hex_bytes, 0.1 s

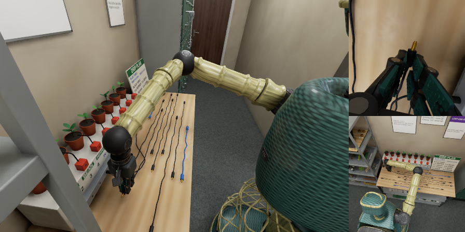R -165 570 366, -1 100 0, -97 0 25, 12. Base. Camera 652, 2 55 83, 100 -3 0

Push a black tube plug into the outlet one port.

8617FB7DE8027F6968FFF800800800
